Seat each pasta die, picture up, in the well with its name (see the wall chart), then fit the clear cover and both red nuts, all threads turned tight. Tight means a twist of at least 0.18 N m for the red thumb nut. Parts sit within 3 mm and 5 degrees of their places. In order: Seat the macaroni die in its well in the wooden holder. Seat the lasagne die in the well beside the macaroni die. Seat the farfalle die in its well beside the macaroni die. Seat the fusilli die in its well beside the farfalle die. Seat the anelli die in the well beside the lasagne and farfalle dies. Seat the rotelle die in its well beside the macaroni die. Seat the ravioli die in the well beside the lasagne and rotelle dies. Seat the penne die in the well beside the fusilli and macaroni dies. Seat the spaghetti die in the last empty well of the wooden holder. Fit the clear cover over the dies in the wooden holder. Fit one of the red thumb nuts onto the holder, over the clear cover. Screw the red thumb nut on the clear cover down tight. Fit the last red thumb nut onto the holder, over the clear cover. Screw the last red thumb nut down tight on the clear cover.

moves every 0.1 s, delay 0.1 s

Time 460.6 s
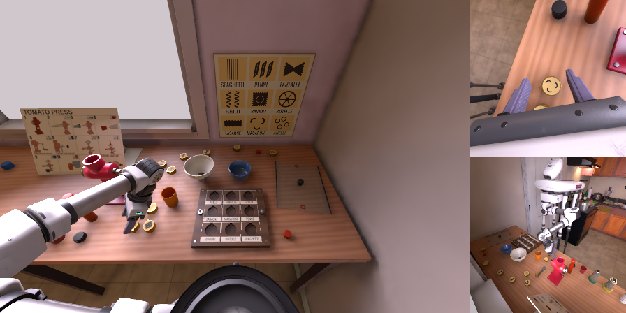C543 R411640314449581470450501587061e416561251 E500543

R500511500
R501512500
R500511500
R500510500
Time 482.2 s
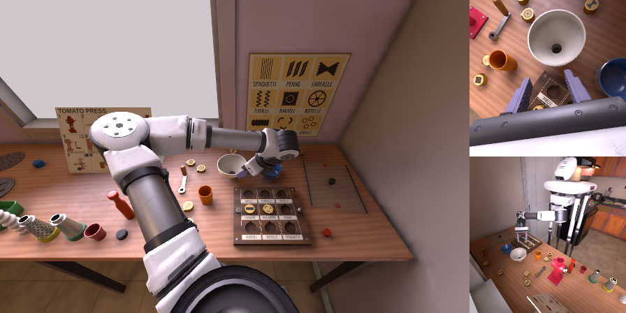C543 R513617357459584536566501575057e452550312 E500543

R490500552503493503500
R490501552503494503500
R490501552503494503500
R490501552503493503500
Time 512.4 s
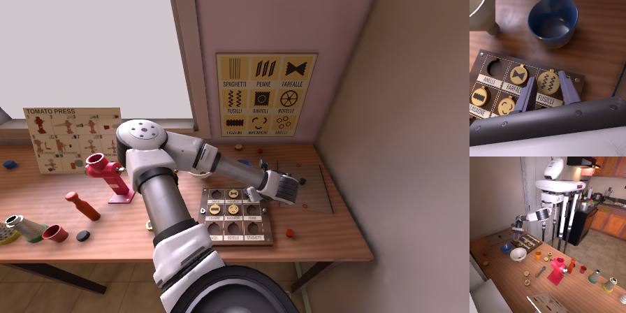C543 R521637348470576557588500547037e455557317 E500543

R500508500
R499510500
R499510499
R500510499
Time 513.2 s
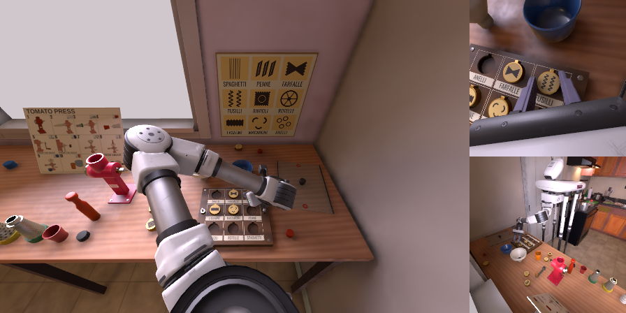C543 R521643348470576557588500547037e456561318 E500543

hold
R500501500499500500510
hold
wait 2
R500500500
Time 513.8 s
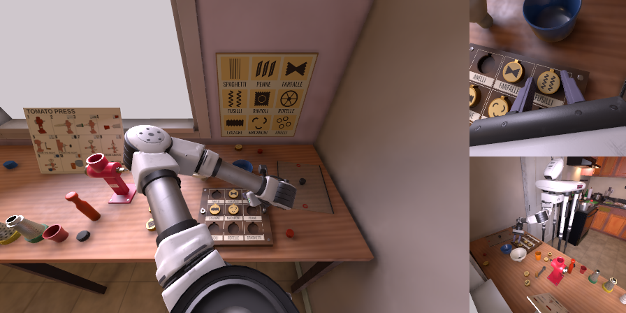C543 R521644348470577557589500547047e456561318 E500543

hold
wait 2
R500490500
R500481502
R499477511500498500500
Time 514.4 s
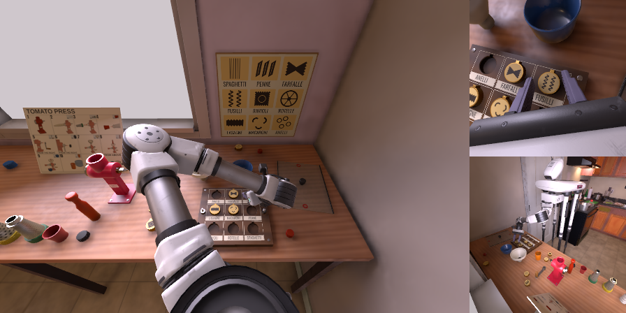C543 R521641348470577557588500547047e456560318 E500543

R497480522500495500509
R495483537500492500500
R494486549500489500500e508495504
R494489555500488500500
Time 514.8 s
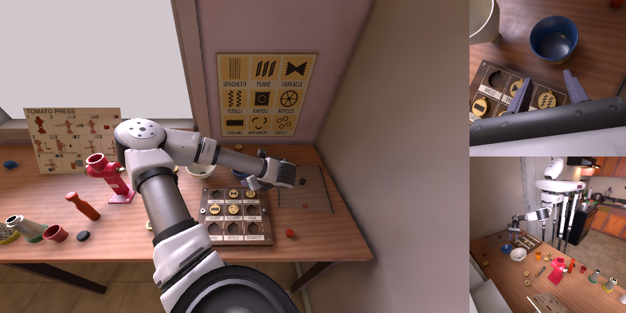C543 R519633359465577554584500554057e455556316 E500543

R493492556501488500500
R492496555501488500500
R492499556500488500500
R492502556500488501500
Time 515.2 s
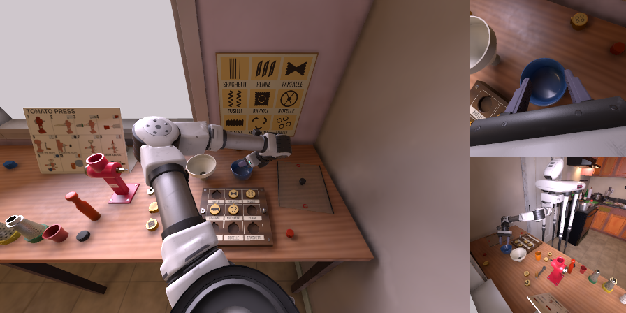C543 R516630383456577547573500568056e461557321 E500543

R492504556501488501500
R492508555501488500500
R492511554501487500500
R493516554501488500500
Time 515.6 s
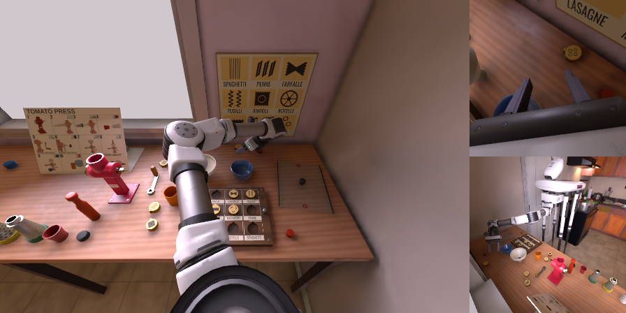C543 R513632406449577538560500580056e473564328 E500543

R494519550501489501500
R495519536501492501500
R497515521501495500500
R499508509501498500500
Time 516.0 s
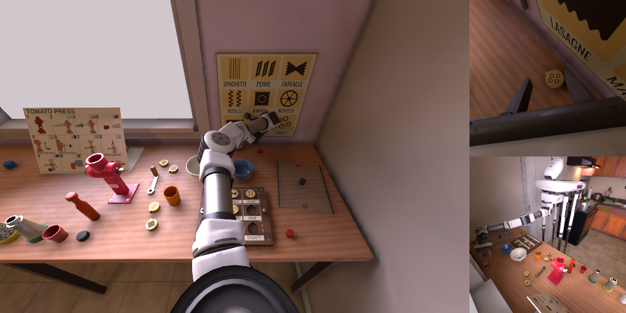C543 R510640424443577529547501588056e492575333 E500543

hold
R501501500
hold
hold
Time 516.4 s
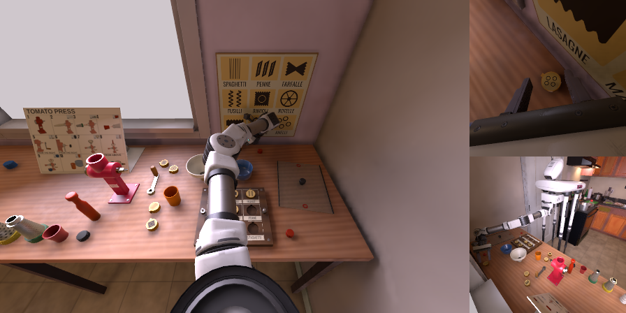C543 R510641425443577529546500589056e495577334 E500543

R498502502
R497504504
R498507504
R499509502
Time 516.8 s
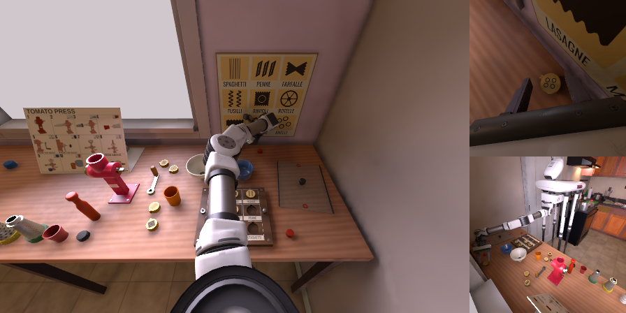C543 R509642426443577529546500589056e495578334 E500543

R500511500
R500512499
R500508500
hold
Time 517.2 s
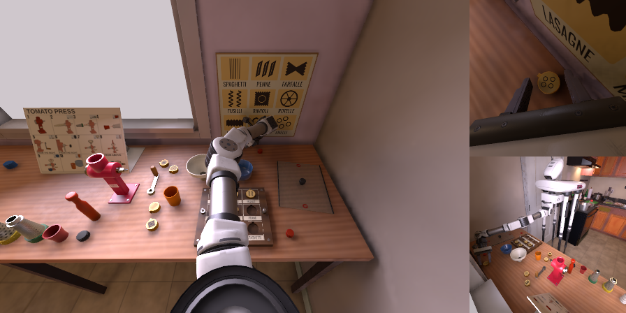C543 R509647426443577529546500589056e496580334 E500543

R500500500
R500500499500500500471
R500500500
hold
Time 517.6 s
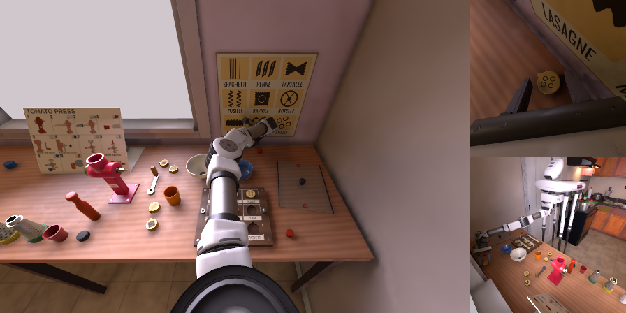C543 R509647426443577529546500589056e496581334 E500543

hold
hold
hold
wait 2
R500492500
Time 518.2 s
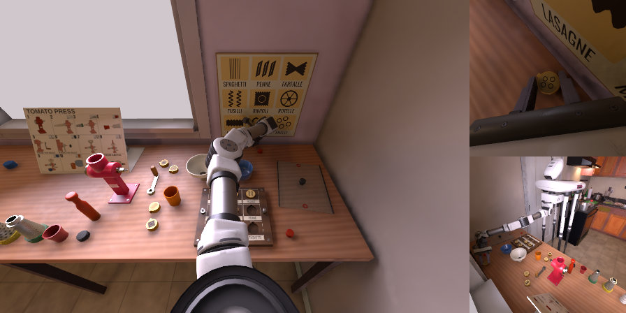C543 R509647426443577529546500589038e497581334 E500543

R500484499500501500500
R499478494500504500500
R497478487500509500500
R495478477500515500500
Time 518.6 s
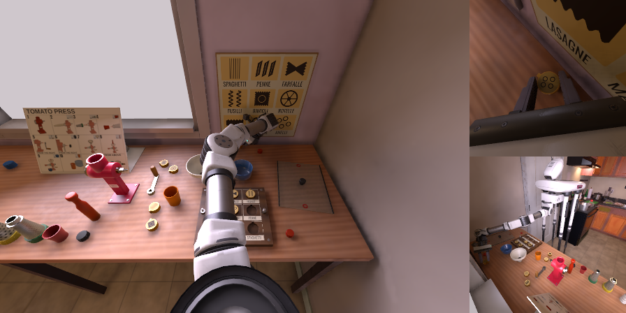C543 R509640424444577532550500587038e493577334 E500543

R494479469499521500500
R493480462499526500500
R493481456499529500500
R492484451499531499500
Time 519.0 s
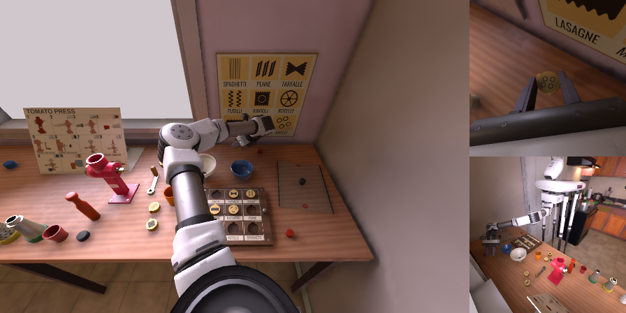C543 R507632411457576548575500566038e470565326 E500543

R492488449499533499500
R492492449499533500500
R492495449499533500500
R491499448499533499500e449499440
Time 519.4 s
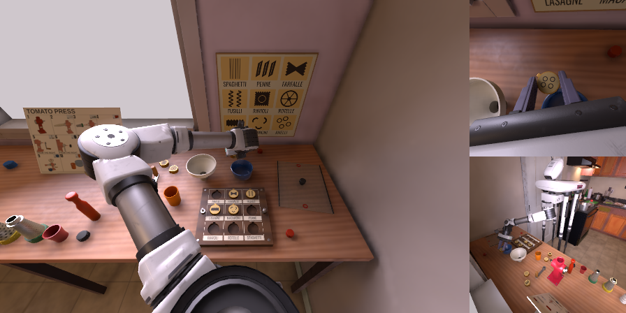C543 R503627390483576562597500526038e445554308 E500543

R490501448499533499500e452505435
R489504449500533499500e461500433
R486507450500533499500e470496431
R484510453499532500500e477500436
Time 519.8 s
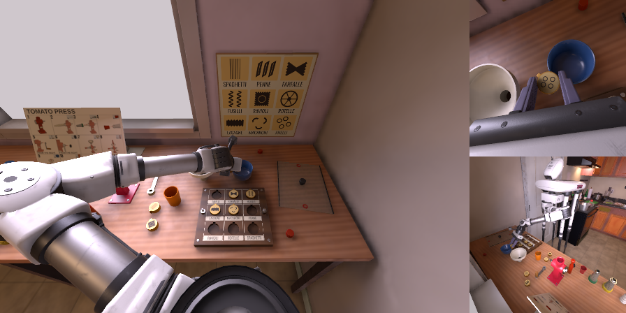C543 R499628369513577563598500479038e426553282 E500543

R483512461499527500500e488492449
R483514468500524499500e499478463
R482514473500520499500e502479472
R483514479500516500500e495502476
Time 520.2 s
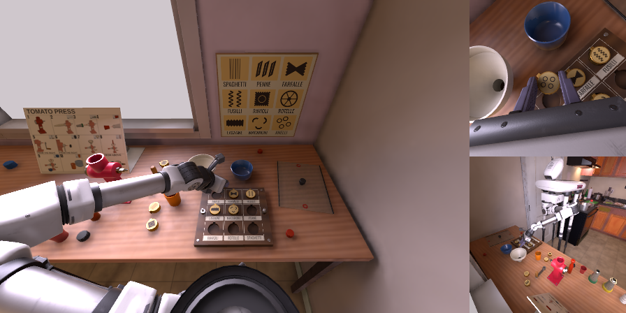C543 R492633353536577553583500444038e420549260 E500543

R487512485500512500500e490521479
R494507492
hold
R501500500
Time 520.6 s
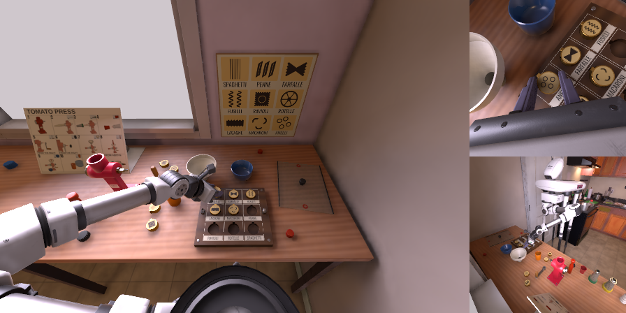C543 R487638347543577548575500433038e418553251 E500543

hold
R500501501
R500505502
R500509502
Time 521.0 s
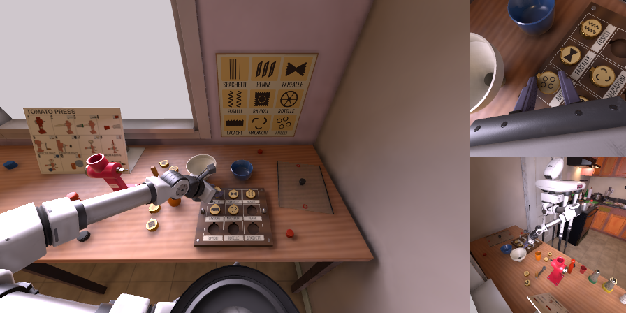C543 R488638348543577548575500433038e418553252 E500543

R499510501
R499509500
R500508500
R500507500
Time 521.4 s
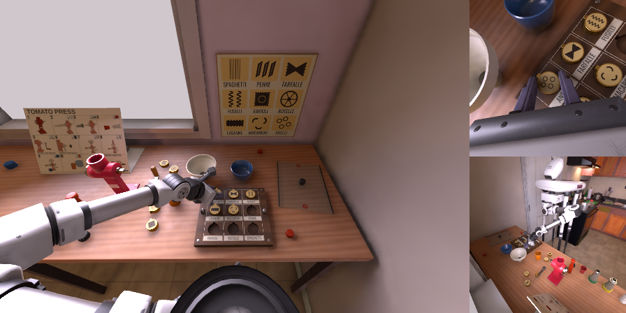C543 R487642348543577548575500433038e418555254 E500543

hold
hold
hold
R501501500500501500510
hold
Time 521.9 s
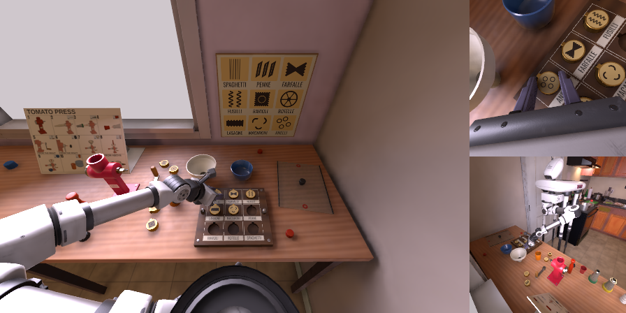C543 R487643348543577548575500433038e418556254 E500543

hold
R500501500
hold
hold
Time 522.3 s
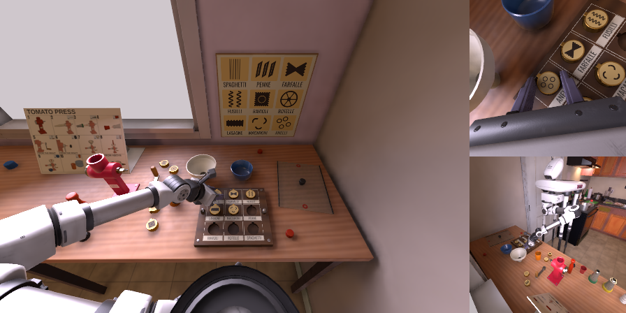C543 R487644348543576548574500433048e417556254 E500543

hold
R500500500
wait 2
R500490500
R499480500500498500500
R496473498498492501500e503486487
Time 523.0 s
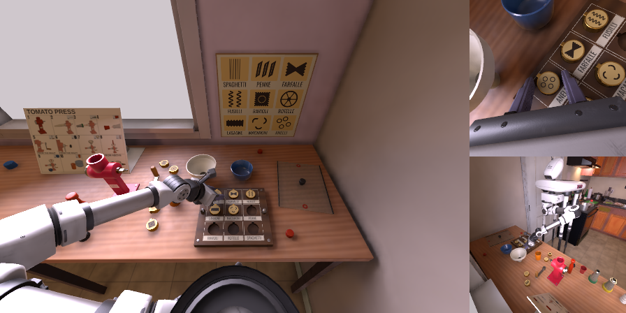C543 R487642348543577548574500433048e418556254 E500543

R492471496496485502509e502490482
R486472498494477504500e499499484
R480475502493472505500e497507492
R475480509493470504500e500500504
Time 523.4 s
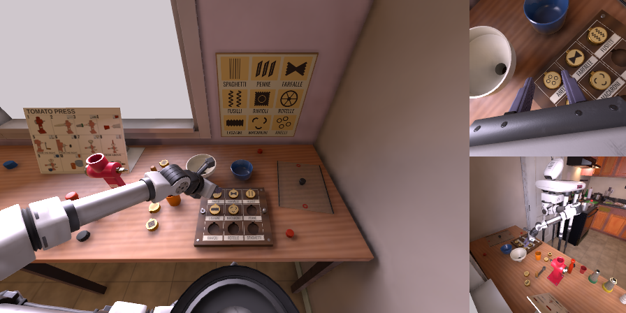C543 R484631347531580551586500449048e418551248 E500543

R473484513494469502500e501500511
R472487516494469501500e501502517
R471490517494469500500e503497522
R470492519494469500500e506489526
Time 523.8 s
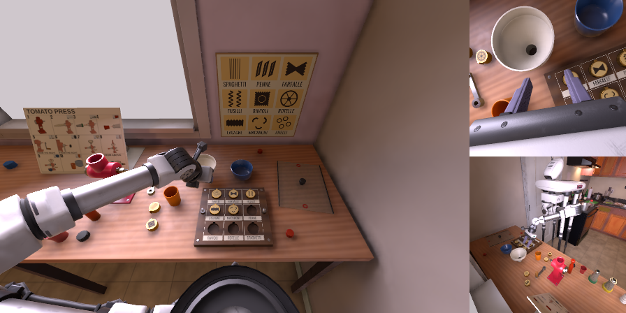C543 R473623352505586551600500490057e418552251 E500543

R470493520495469500500e505498528
R471495521496469500500e503509529
R470497522496469499500e505507530
R470500522495469498500
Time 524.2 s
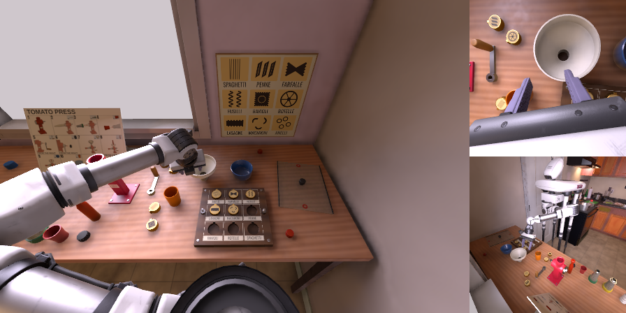C543 R461621360485590541594500535057e420552262 E500543

R471502522495469498500
R472506523496469497500
R472510523497469496500
R473515523497469496500
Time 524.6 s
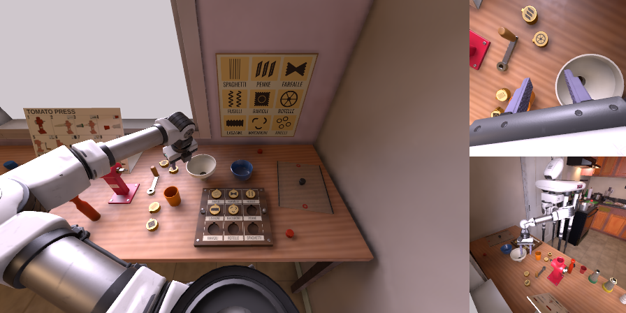C543 R449621369474593525569500572057e423553275 E500543

R475521523497470495500
R476529524498470496500
R477535523499471496500
R482535519500477498500
